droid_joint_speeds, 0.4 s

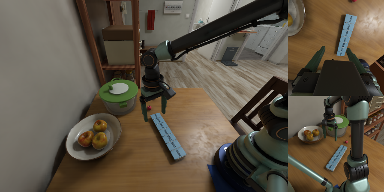R joints -39 14 106 67 42, 291 235 180, -9 -7 -99, -5 -100 7, 73. Camera 55 418 518, 68 -38 -63, -49 -87 0

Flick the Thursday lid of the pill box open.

[0.22, 0.31, 0.33, -0.47, -0.10, 0.09]
